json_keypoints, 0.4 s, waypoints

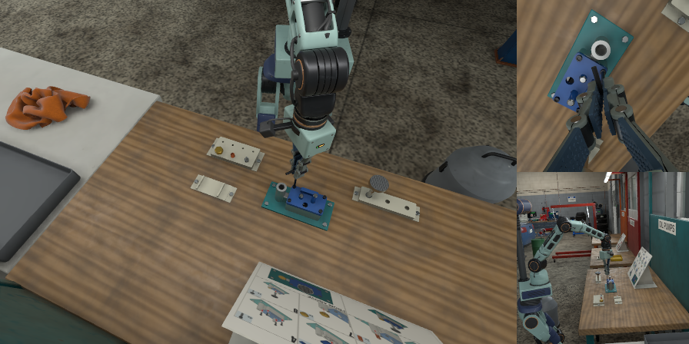R 554 -51 149, 1 2 -100, -89 -45 -2, 4. Base. Camera 888 -139 681, -52 -1 -85, -4 100 1
{"arm": {"points": [553.0, -52.8, 269.1, 564.7, -45.5, 149.3, 543.5, -56.2, 148.9]}, "base": [0.0, 0.0, 0.000]}

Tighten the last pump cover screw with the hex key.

{"arm": {"points": [552.7, -51.6, 265.0, 562.5, -53.7, 145.0, 544.1, -45.9, 145.0]}}
